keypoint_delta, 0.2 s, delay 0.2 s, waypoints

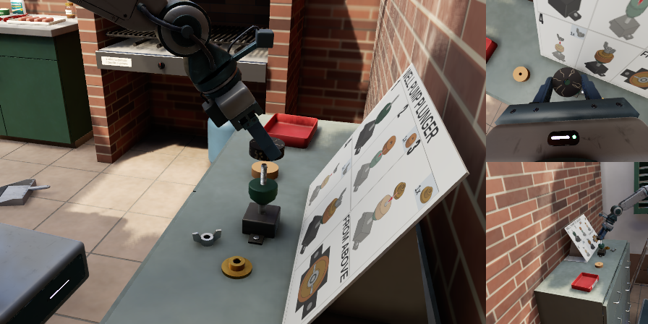R 42 279 643, 55 82 14, 25 0 -97, 55. Camera 432, 1 44 90, 100 -2 0

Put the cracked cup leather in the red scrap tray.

R534508581493501502500501524
